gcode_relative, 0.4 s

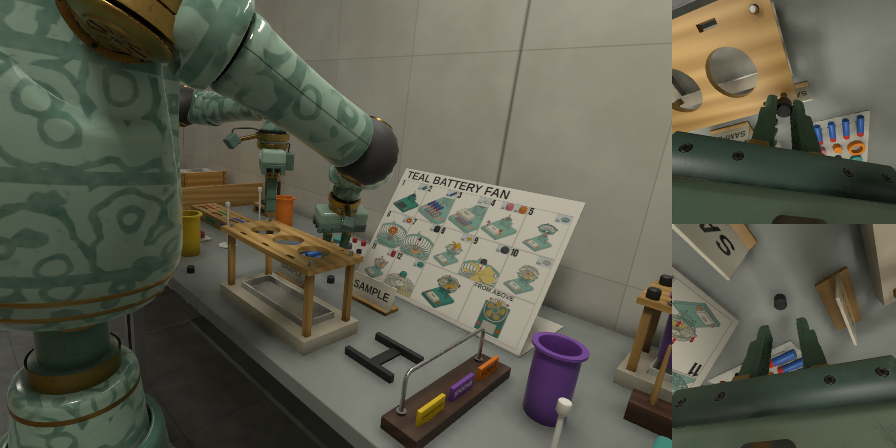R 524 2 72, 8 26 -96, -93 36 2, 29. L 392 70 188, 0 0 -100, 49 87 0, 17. Base. Camera -97 -669 395, 66 71 -26, 74 -66 7

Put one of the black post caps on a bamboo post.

T1 G91 G1 X0.1 Y0.0 Z-14.7 A0.3 B-0.7 C2.5 S29.4
T2 G91 G1 X-0.6 Y-0.6 Z-0.3 A0.0 B0.0 C0.0 S0.0
